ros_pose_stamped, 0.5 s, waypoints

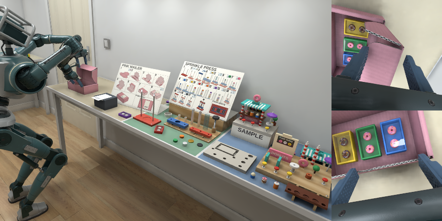R 442 41 74, 51 7 -86, 14 -99 0, 102. L 559 164 191, 16 2 -99, 98 15 16, 60. Base. Camera -308 -1607 600, 68 62 -39, 69 -72 7
right_pose: {position: {x: 0.4418, y: 0.0407, z: 0.0745}, orientation: {x: -0.962, y: -0.066, z: -0.265, w: 0.020}}
right_gripper: {position: 0.1016}
left_pose: {position: {x: 0.5585, y: 0.1644, z: 0.1911}, orientation: {x: 0.649, y: 0.756, z: 0.060, w: 0.055}}
left_gripper: {position: 0.0600}
base: {forward: 0.0000, left: 0.0000, turn_left: 0.000}

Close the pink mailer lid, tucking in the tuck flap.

right_pose: {position: {x: 0.4421, y: 0.0407, z: 0.0616}, orientation: {x: -0.965, y: -0.070, z: -0.252, w: 0.021}}
right_gripper: {position: 0.1020}
left_pose: {position: {x: 0.5450, y: 0.1624, z: 0.1889}, orientation: {x: 0.648, y: 0.755, z: 0.076, w: 0.070}}
left_gripper: {position: 0.0390}
